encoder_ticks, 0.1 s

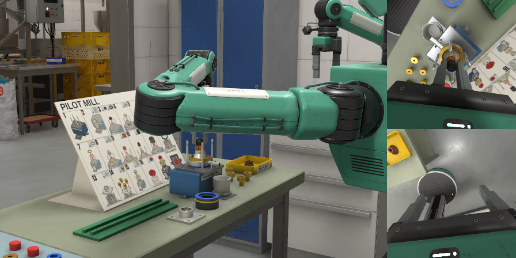R joints 123 60 -86 119 121 -110 65, 417 -284 304, 0 0 -100, 0 -100 0, 110. L joints 96 58 -80 120 100 -101 -165, 480 262 148, 0 0 -100, 75 66 0, 20. Torso joints 579. Camera -549 1366 440, 68 -71 -17, -72 -69 0
3448,2734,1072,3397,3430,799,2782,110,3135,2707,1135,3417,3184,901,171,20,579

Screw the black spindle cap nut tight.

3448,2734,1072,3397,3430,798,2782,110,3137,2707,1133,3417,3186,901,307,33,579
